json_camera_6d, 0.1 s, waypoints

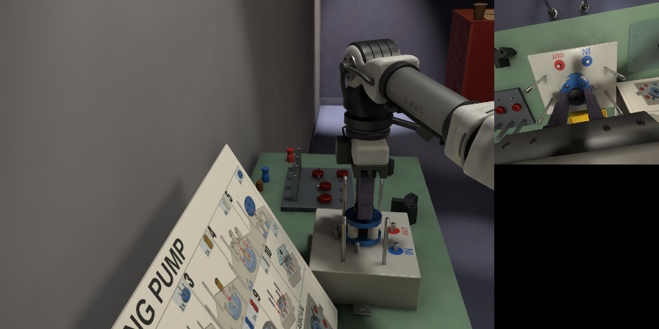R 184 65 772, 5 91 40, -11 40 -91, 29. Base. Camera 1348, -5 -91 -40
{"arm": {"position": [0.184, 0.065, 0.772], "rotation": [0.993, -0.001, -0.117, -0.106, 0.405, -0.908], "gripper": 0.029}, "base": [0.000, 0.000, 0.000]}

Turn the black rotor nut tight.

{"arm": {"position": [0.183, 0.063, 0.772], "rotation": [0.689, 0.258, -0.677, -0.723, 0.302, -0.621], "gripper": 0.000}, "base": [0.000, 0.000, 0.000]}
